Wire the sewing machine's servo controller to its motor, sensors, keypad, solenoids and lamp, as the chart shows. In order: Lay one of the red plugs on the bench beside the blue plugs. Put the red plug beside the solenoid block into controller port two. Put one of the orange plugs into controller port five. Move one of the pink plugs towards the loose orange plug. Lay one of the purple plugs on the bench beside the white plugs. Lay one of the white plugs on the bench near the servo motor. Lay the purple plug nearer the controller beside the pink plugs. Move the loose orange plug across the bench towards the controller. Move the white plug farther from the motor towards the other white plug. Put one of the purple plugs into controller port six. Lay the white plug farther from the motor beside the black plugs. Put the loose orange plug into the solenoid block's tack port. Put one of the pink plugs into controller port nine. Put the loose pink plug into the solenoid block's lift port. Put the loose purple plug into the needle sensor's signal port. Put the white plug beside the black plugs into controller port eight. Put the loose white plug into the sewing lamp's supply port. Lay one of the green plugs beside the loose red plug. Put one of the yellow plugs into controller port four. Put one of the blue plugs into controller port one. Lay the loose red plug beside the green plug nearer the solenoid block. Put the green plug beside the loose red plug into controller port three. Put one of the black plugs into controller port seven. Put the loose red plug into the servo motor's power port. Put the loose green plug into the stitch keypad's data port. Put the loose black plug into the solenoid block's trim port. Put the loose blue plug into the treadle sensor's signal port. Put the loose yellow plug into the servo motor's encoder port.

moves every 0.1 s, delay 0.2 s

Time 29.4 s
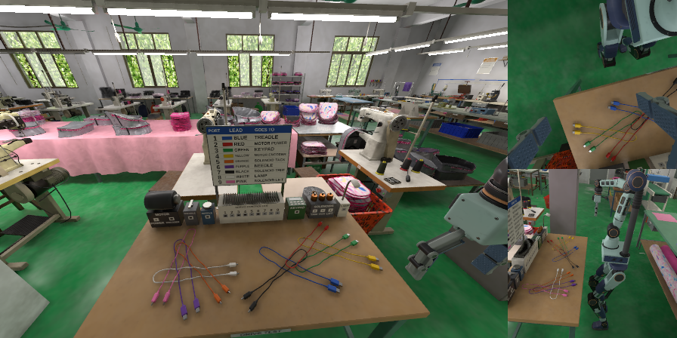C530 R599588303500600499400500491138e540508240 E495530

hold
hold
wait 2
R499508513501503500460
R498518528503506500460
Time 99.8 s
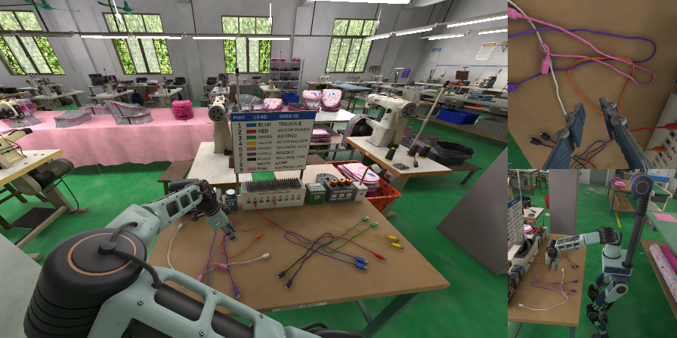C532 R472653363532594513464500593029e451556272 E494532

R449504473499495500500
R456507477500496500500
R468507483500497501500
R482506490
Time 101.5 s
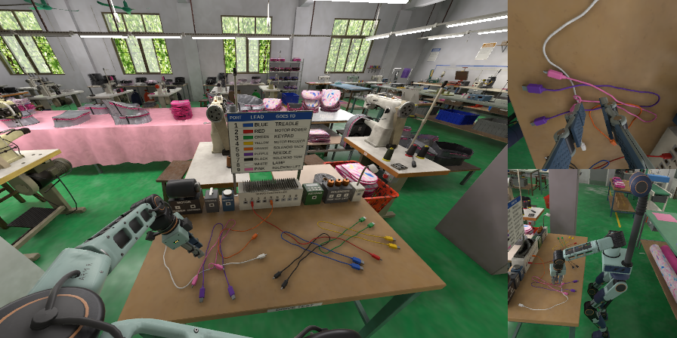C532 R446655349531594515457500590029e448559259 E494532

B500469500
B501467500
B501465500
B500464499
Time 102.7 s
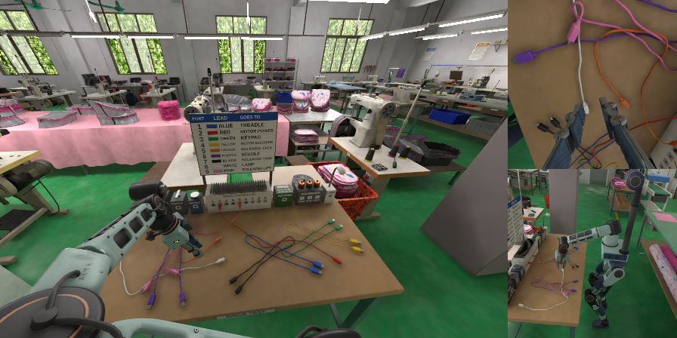C532 R446655349531594515457500590029e447559259 E494532

B501477500
B500481500
B500485500
B500489500
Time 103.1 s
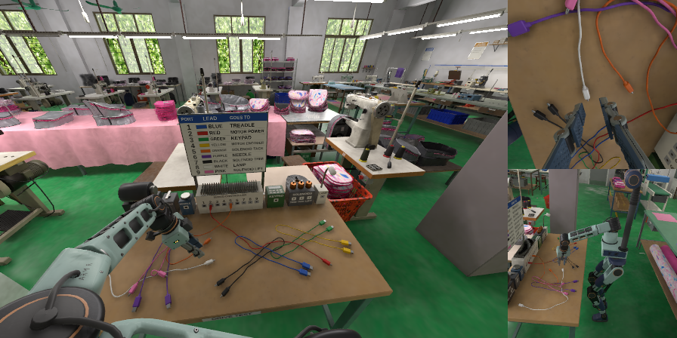C532 R446655349531594515457500590029e449559259 E494532

B500493500
hold
hold
hold
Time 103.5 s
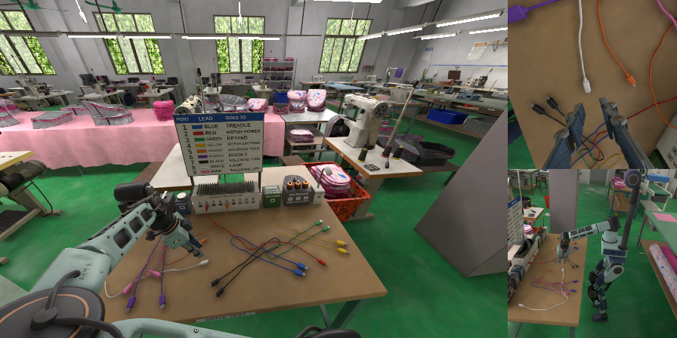C532 R446654349531594515457500590029e449559260 E494532

hold
hold
R510499501
R521497502
R532497503
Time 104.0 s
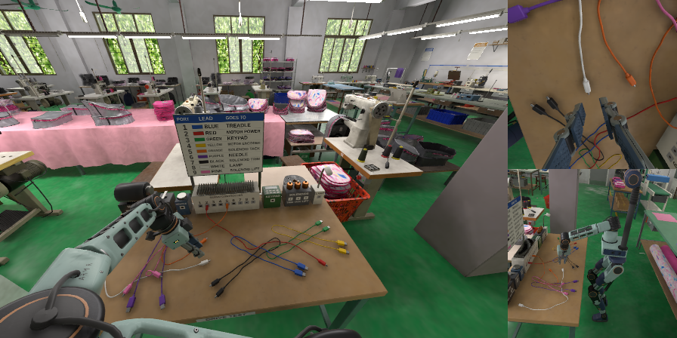C532 R446654349531594515457500590029e449559259 E494532

R537498504
R532500503
R522502502
R511502501
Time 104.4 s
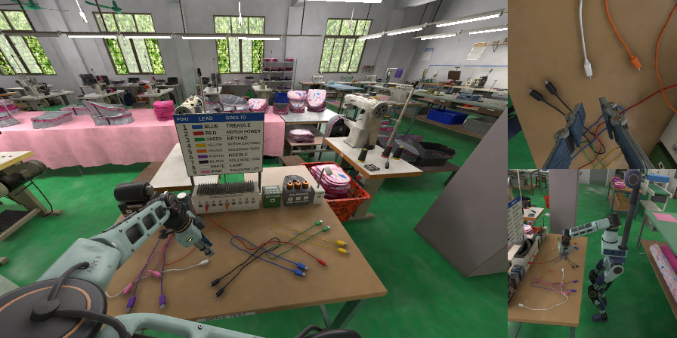C532 R459654350531594515457500590029e451554260 E494532

hold
hold
hold
hold
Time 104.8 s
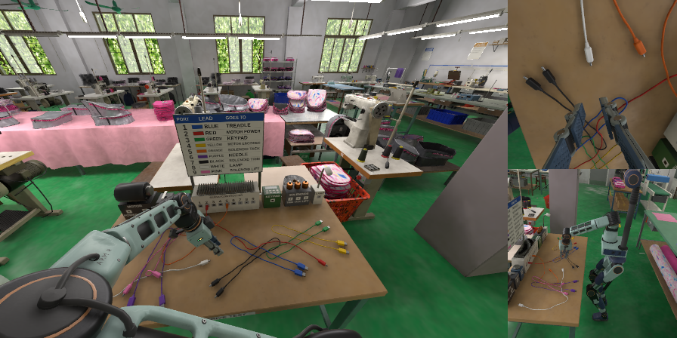C532 R465654351530594515457500590029e452552261 E494532

B500502500
B500508500
B500517500
B500524500
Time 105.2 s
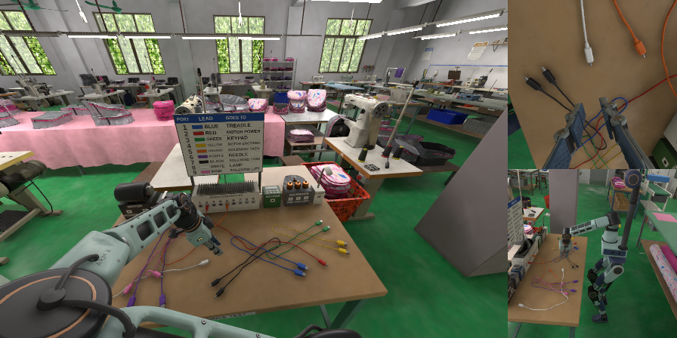C532 R464654351531594515457500590029e452552261 E494532

B500529500
B500530500
B500527500
B500522500
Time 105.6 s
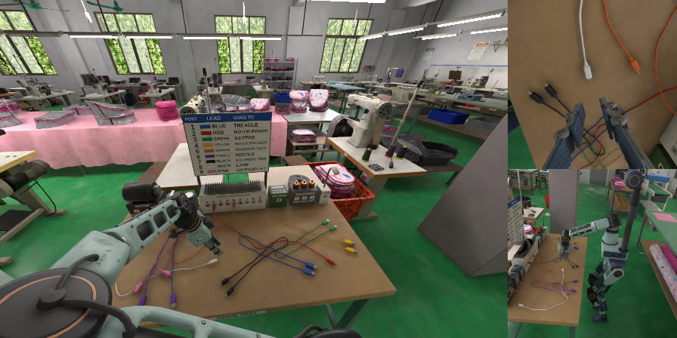C532 R464654351531594515457500590029e454552261 E494532

B500514500
R501500500
hold
hold
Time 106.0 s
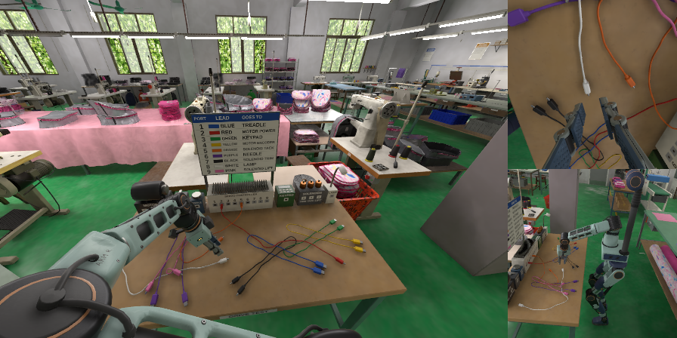C532 R465654351531594515457500590029e453552261 E494532

hold
hold
hold
R501511499500502500500
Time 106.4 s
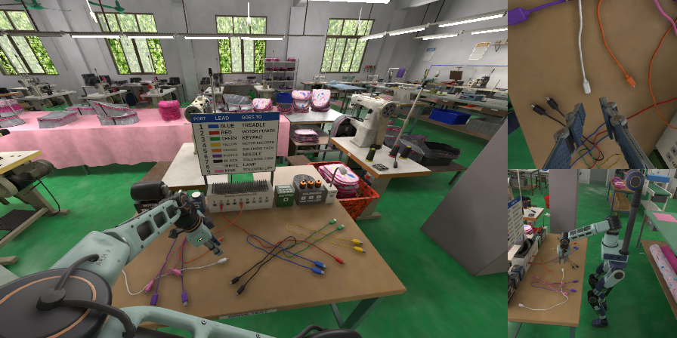C532 R465654351531594515457500590029e452552261 E494532

R502523498500503500500
R503531497500503500500
R503531497500504500500
R503526498
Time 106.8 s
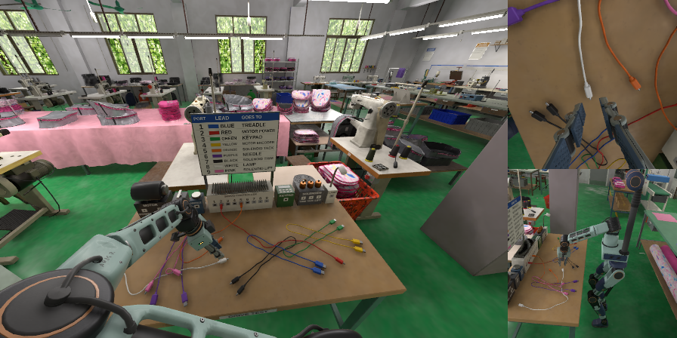C532 R465661350531594514460500592029e451555262 E494532

R501520499
R501516499500500500500
R500514500
R499509500
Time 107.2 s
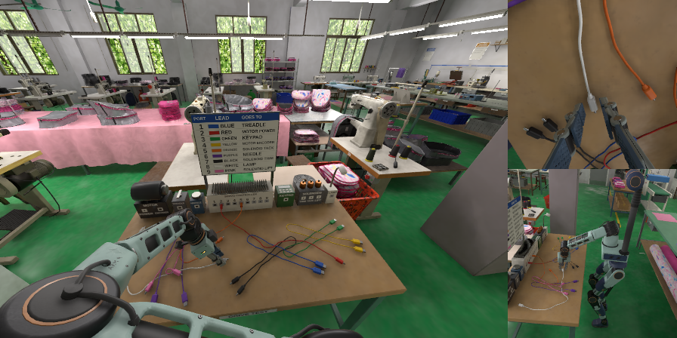C532 R466671349532594513463500593029e448561265 E494532

hold
hold
R500501500
R500500500500500500490
R500500500500500500490
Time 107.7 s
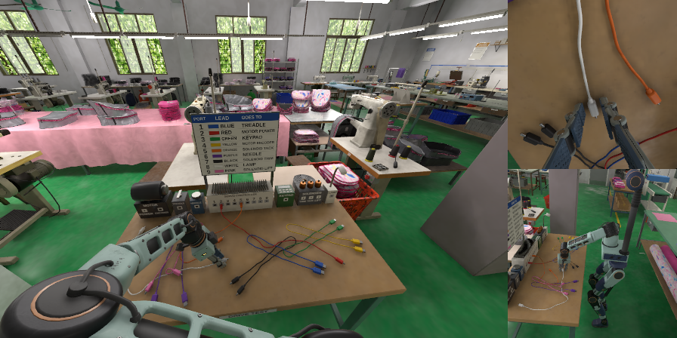C532 R466674349532594512463500593029e448563266 E494532

R500500500500500500490
R500500500500500500479
hold
hold
